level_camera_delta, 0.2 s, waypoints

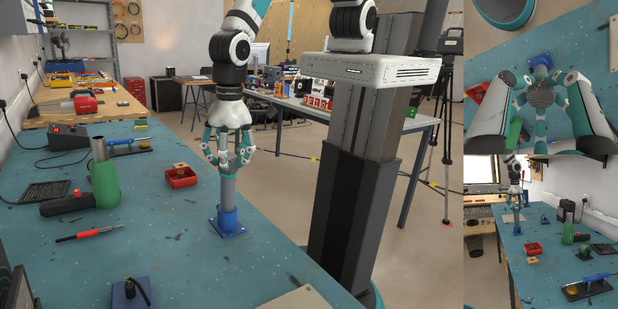R -2 276 650, 0 100 1, -74 1 -67, 44, tips 0 -30 146, 28 -10 146, 18 24 146, -17 24 146, -28 -10 146. Camera 468, 1 37 93, 100 -2 0

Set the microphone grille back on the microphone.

R501501499500600500486t500511496i486505494m493489495r508487493l515504493
